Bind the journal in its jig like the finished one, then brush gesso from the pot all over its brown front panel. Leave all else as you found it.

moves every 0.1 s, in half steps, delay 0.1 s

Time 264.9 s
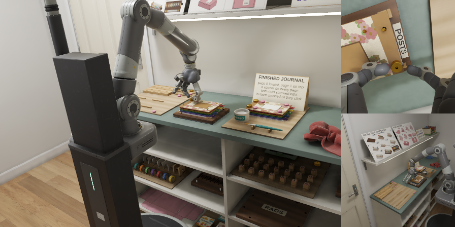C522 R519640638497600505446494584036t500469658i530625657m500528660r470623659e468518570

R500504500
hold
hold
Rt500505500m500495500r500502498
hold
Rm500495500
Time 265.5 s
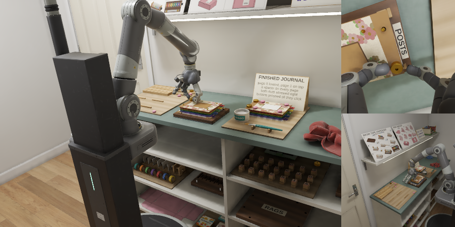C522 R519641638497600506446494584032t500471658i530625657m500526660r470622659e468518571

Rt500503499m500495500
Rt500498499m500495500
Rm500495500
Rt500498500m500495500
Rm500499500
Rt500507498i500498502m500492496r500502498
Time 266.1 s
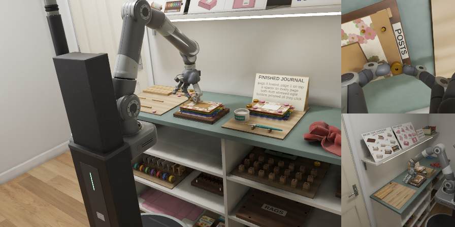C522 R519641638497600506446494584024t500471658i530625657m500518660r470622660e468518571

Rt500515493i500493506m500481488r500498501
Rt500521489m500471480r500495504
Ri500492506m500472481r500493505
Rt500521489i500492506m500470480r500495504
Ri500492506r500497502
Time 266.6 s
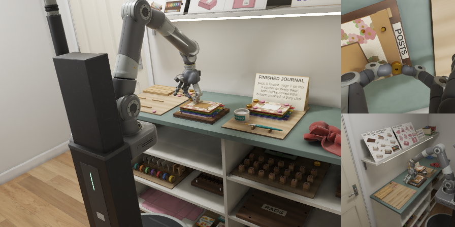C522 R519641638497600505446494584018t500475657i530616664m500517659r470611668e468518571

Ri500492505r500499501
Ri500492505
Ri500492505m500469479r500497502
Ri500512491r500508494
Ri500518487r500510492
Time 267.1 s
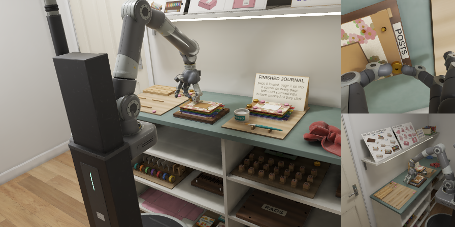C522 R519641638497600506446494584018t500476657i530605672m500517659r470608670e468518571

Ri500518487r500511492
Ri500511491r500511490
Rr500509492
hold
hold
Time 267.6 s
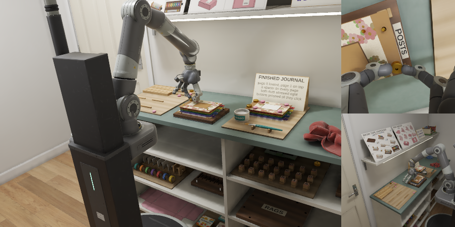C522 R519641638497600506446494584018t500476658i530626656m500517659r470625657e468518571

hold
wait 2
R502502501500540500500
R502502501500580500500
R502502501500594500500
R502502501499594502500
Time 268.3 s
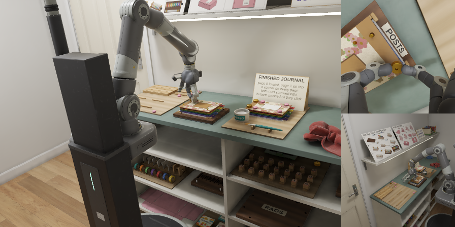C522 R519641638499600506482494598018t500476658i530627655m500517659r470626655e467518571

R500500500500594500500e479500512
R501500498500594500500
R501500498500592500500
R503502499500592500500
R501502498500594500500
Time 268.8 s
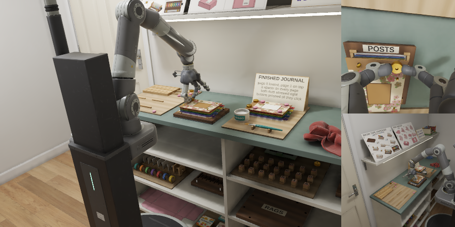C522 R520641638504600505566494575018t500476658i530627655m500517659r470626655e462518574

R501500498500594500500
R501500498500594500500
R501502496500596500500
R499502496500594500500
R499502497500582500500
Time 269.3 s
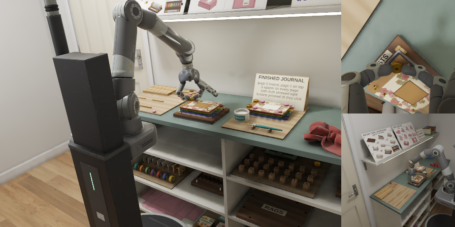C522 R520641637506600500600494493018t500476658i530627655m500517660r470626655e458519578

R499502497500566500500
R499502497500558500500
R499502497499558502500e487508519
R499502497499558502500
R498502499500558500500
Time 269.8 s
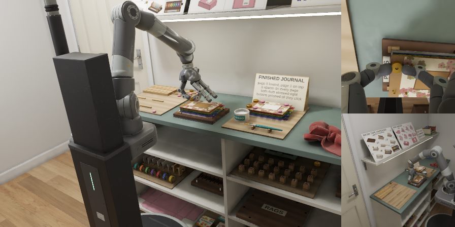C522 R520641637505600496577494437018t500476658i530627655m500517660r470626655e455520582

R498502499500558500500
R497502497500556500500
R498504499500536500500
hold
hold
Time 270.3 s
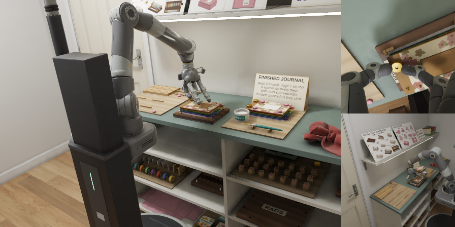C522 R520641637503600495544494410018t500476658i530627655m500517660r470626655e453522586

Rt500516491m500474484
Rt500506497m500489495
R500504500t500499500m500500501
Rt500498500m500502500
Rt500497500m500504500
Rt500496500m500505500
Rt500491500i500499501m500512500r500499501
Rt500493500m500510500
Rt500498500m500506500
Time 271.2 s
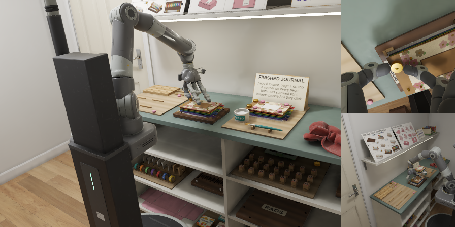C522 R520641637503600494544494410029t500471658i530626655m500523660r470626656e453522586

Ri500499501
hold
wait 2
R500496500
R500494500
R500488500
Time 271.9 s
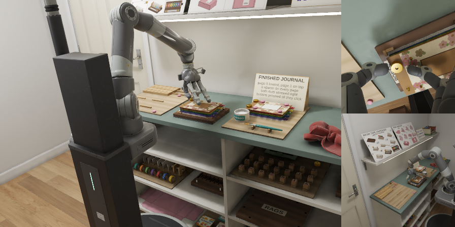C522 R520641637503600495544494410037t500469657i530625656m500529660r470625656e453522586

R500484500500496500500
R496484505500460500500
R492488510500418500500
R495492507500400500500
R499496502500396500500
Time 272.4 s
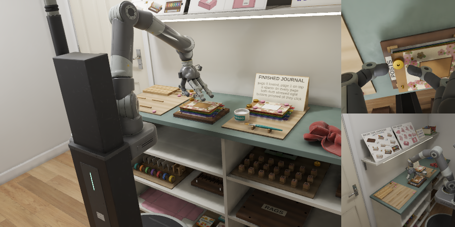C522 R519637638505600496570494429037t500469657i530625656m500529660r470625656e453520582

R501500498500396500500
R501500498500400500500
R498500499500402500500
R500500500500404500500
R501500498500408500500
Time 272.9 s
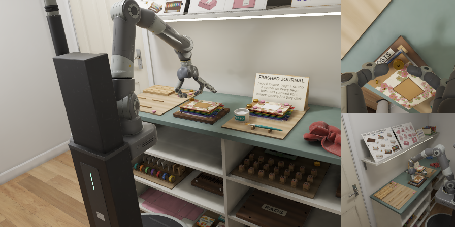C522 R519637638506600502598494520037t500469657i530625656m500529660r470625656e457517575

R501500498500408500500
R501498498500408500500
R501500498500410500500
R500500500500410500500
R502500501500410500500
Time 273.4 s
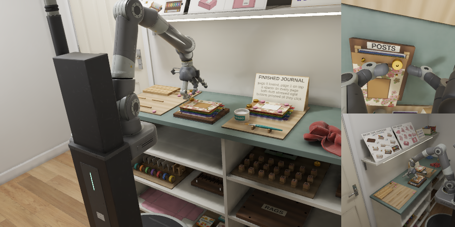C522 R519637638503600506545493589037t500469657i530625656m500529660r470625656e461517571

R502500501500410500500
R500500500499412502500
R500500500498414499500
R502500501500434500500
R501500498500462500500
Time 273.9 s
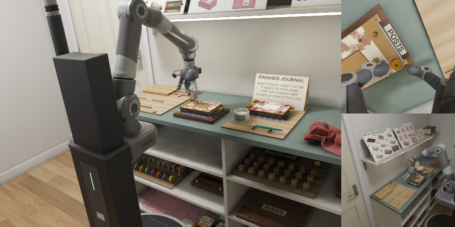C522 R519637638498600506462494592037t500469657i530625656m500529660r470625656e465517570

R501500498500484500500
hold
hold
R499510502
R499520502
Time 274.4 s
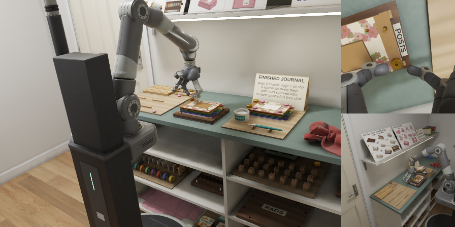C522 R519637638497600505446494584037t500469657i530625656m500529660r470625656e466517570

R500522500
R501518498
hold
hold
hold
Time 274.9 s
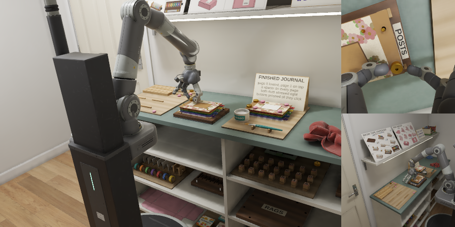C522 R519642638497600505446494584037t500469657i530625656m500529660r470625656e467518572

hold
Rt500505500m500496500
hold
Rt500505500m500495500
Rm500495500
Rt500498500m500496500
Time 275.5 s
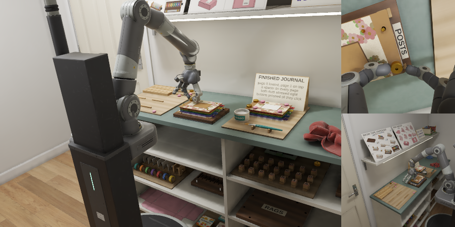C522 R519641638497600505446494584029t500473658i530625656m500525660r470625656e467518572

Rt500497500m500496500
Rm500496500
Rm500496500
Rm500496500
Rt500502500m500499500
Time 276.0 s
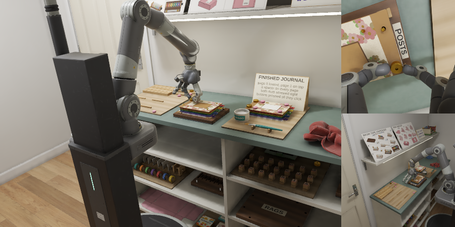C522 R519641638497600505446494584025t500471658i530625656m500518660r470625656e467518572

Rt500508498i500498502m500493496r500496503
Rt500514494i500495505m500482489r500493506
Rt500520490i500491507m500473482r500493506
Rt500519489i500491507m500472481r500492506
R500500500t500521489i500492506m500470481r500492506
Ri500492505r500492506
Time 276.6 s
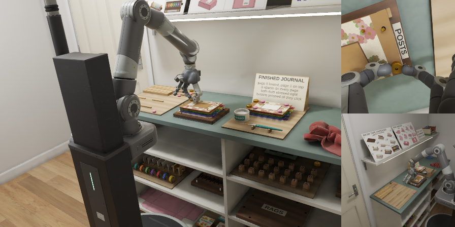C522 R519641638497600505446494584019t500475657i530617664m500517659r470617663e467518572

Ri500492505r500492505
Ri500492505m500469479r500492505
Ri500492505r500492505
Ri500508495r500508495
Ri500518487r500518487
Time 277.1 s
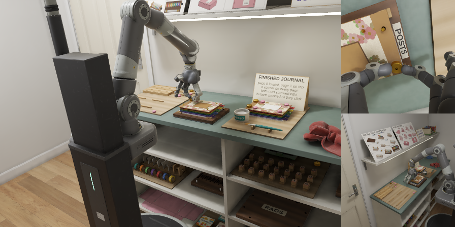C522 R519641638497600505446494584018t500475658i530605671m500517659r470605671e467518572

Ri500518487r500518487
Ri500513489r500513489
hold
hold
Rr500504496
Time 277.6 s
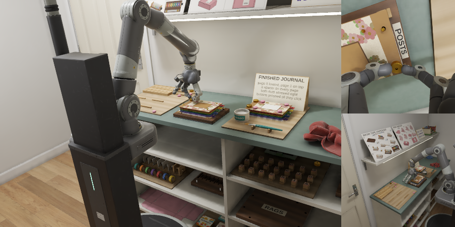C522 R519641638497600505446494584018t500475658i530625657m500517659r470624658e467518572

hold
hold
hold
R500502500500524500500
R500502500500548500500
R502502501500556500500e486500510
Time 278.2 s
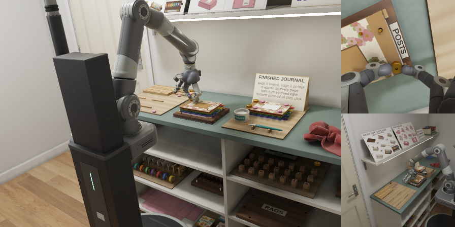C522 R519641638498600505457494590018t500475658i530626655m500516659r470624658e467518572

R502504501500558500500
R500504500500560500500
R500506500500558500500
R502506501500544500500
R503506499499528502500
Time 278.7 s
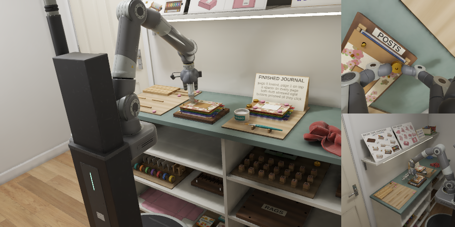C522 R519641638501600506508494600018t500476658i530626655m500516660r470624657e463518573

R501508498499522502500
R501508498500522500500
R501508498500522500500
R501508498500522500500
R501508498500522500500
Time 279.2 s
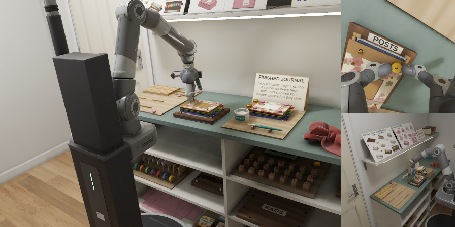C522 R520640638502600506527494596018t500476658i530626655m500517660r470624657e462518573

R499508497500522500500
R499508497500522500500
R499508497499522502500
R499508497499522502500
R501510498500526500500
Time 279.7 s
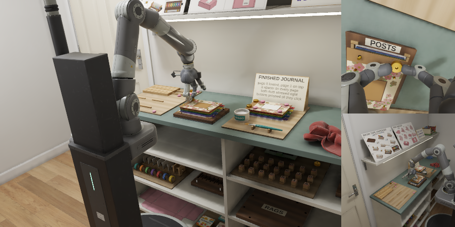C522 R520640638503600505544494590018t500476658i530626655m500517660r470624657e461518574

R501510498500538500500
R501510498500552500500
R499510496500560500500
R499510496500560500500
R499510497499560502500
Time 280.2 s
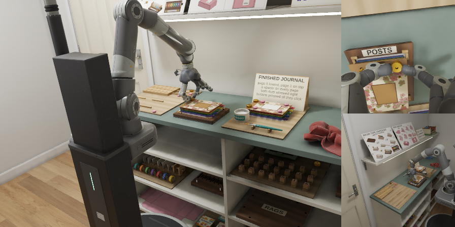C522 R520640638505600504577493564018t500476657i530626655m500517660r470624657e459518575

R499510496499558502500
R499510496500544500500
R498510495500528500500
R499510496500522500500
R499510497500522500500
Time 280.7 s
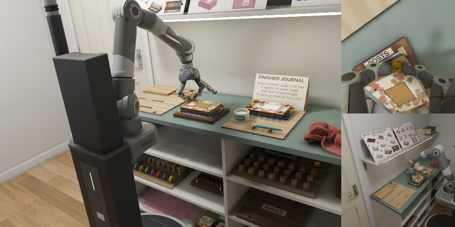C522 R520640638506600502595494529018t500476658i530626655m500517660r470624657e458518577

R497510497500522500500
R497510497499522502500
R499510497499522502500
R499510497500522500500
R499510497498522499500
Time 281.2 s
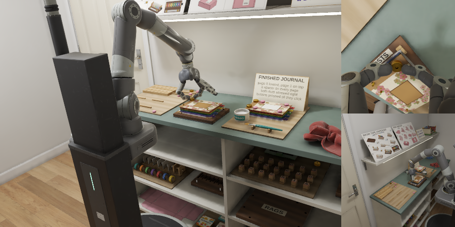C522 R521640638506600501599494511018t500476658i530626655m500517660r470624657e457518578

R497510497497522501500
R499510497499522502500
R499510497500524500500
R497510497500538500500
R497510497500548500500
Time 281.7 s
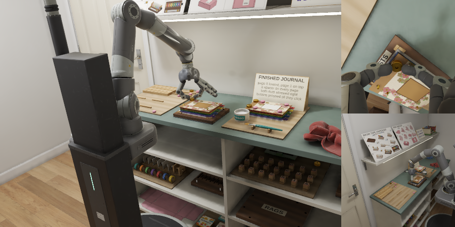C522 R520640637506600500599494490018t500476658i530626655m500517660r470624657e456519579

R498510499498534499500
R498510499
hold
hold
R498508499t500510495m500482491r500502499
R498504499t500499500m500499500r500501500
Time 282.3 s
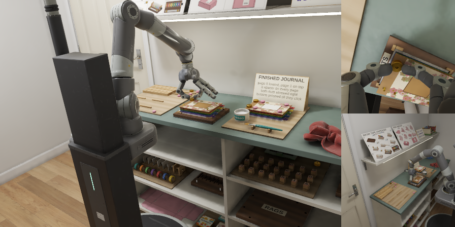C522 R520640637506600498596494472018t500476658i530626655m500517660r470624657e455519580

R498492499t500498500m500501500
R498478499t500497500m500503500
R500468500t500496500m500504500r500499501
R500472500t500494500i500499501m500509500
R500486500t500497500
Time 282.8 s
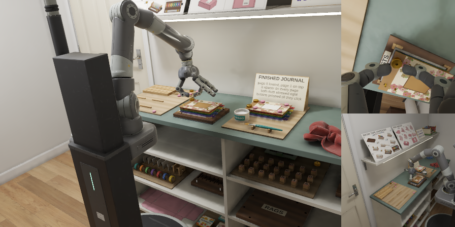C522 R520636637506600498595493471022t500474657i530626655m500519661r470624658e454518578

hold
R500498500i500499501
hold
R501500504502502501500t500499501m500502500
R500504525503506499500
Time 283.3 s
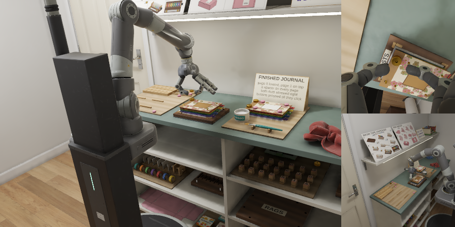C522 R520634637506600498595493471033t500470657i530625656m500527661r470624658e454518577

R499510551504512495500e491516537
R500516580507520492500
R501516602510526491500
R501518613510530491500
R500520616512530489500
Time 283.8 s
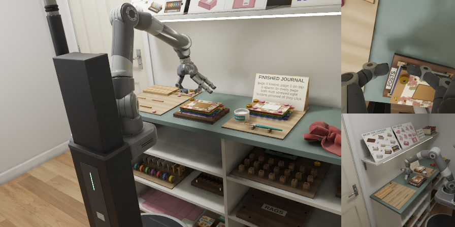C522 R520636654511599502589491456036t500469658i530625657m500528661r470624657e452523589

R501520619514530490500
R502518617514528490500
R502520617514528490500
R500520616516528491500
R501518606515526493500
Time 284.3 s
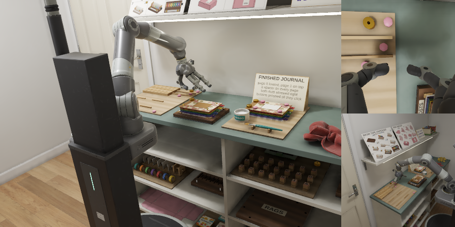C522 R520642687521598507572490432036t500469658i530625657m500528661r470624657e449539609

R501514594515524494500
R504510569513518494500
R501506545508510494500
R502502524505506498500
R502502511
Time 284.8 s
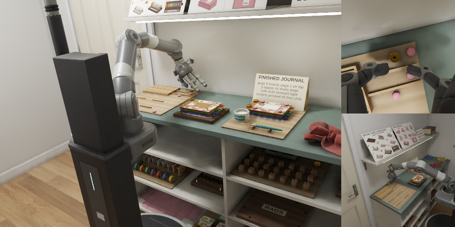C522 R520646709528595512557494418036t500469658i530625657m500528661r470624657e448554622

R501500504
hold
hold
hold
R508520501
